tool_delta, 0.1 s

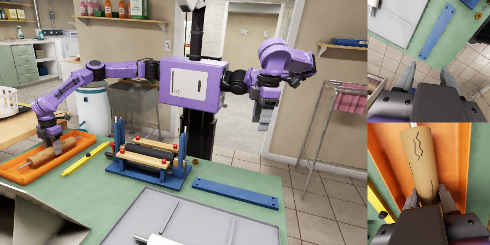R -550 550 870, 0 100 0, -93 0 37, 44. L 259 274 656, 0 100 0, 0 0 100, 56. Base. Camera 586, 2 40 92, 100 -6 0

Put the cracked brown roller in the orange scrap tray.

R500499502500501500491 L499500500500500500500 B500500500
